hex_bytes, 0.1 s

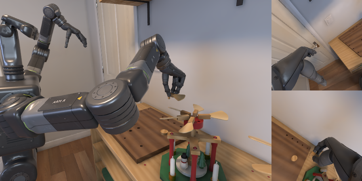R 144 201 651, 0 100 0, 86 0 51, 8, tips 15 35 124, 24 57 125, 6 57 125, -10 43 56, -22 41 51. L -377 -15 1044, 0 100 0, -86 0 -52, 96, tips 15 12 123, 21 -106 124, 4 -106 125, -13 -107 122, -28 -104 102. Base. Camera 437, -1 27 96, 100 4 0

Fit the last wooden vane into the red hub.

6E079D7BC7FC80280EFFF800800800800800800800800800800800800800800800800800800800800800000800800800800800800800800800800800800800800800800800800
